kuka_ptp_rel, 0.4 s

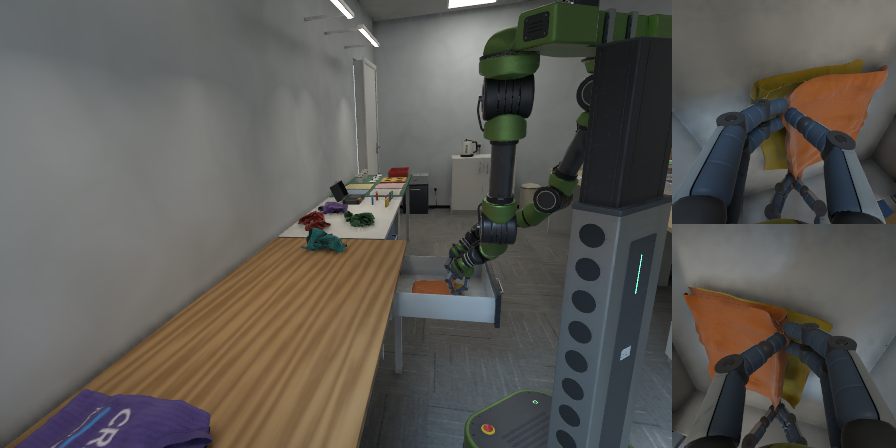R joints -8 13 49 64 -43 87, 550 -65 690, 12 19 -97, -51 -83 -22, 0, tips 0 -5 144, 12 8 145, -12 6 146. L joints -45 1 64 -60 -67 -71, 429 42 689, 23 10 -97, 78 58 24, 0, tips 0 9 146, 12 -5 146, -12 -5 147. Torso joints 699. Base. Camera -637 1099 1411, 86 -42 -27, -46 -89 -6

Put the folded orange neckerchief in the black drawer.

R: PTP_REL {A1 0.76, A2 -0.59, A3 -0.76, A4 1.60, A5 0.28, A6 -2.70}
L: PTP_REL {A1 -1.67, A2 1.04, A3 -2.90, A4 -0.70, A5 -0.64, A6 2.60}
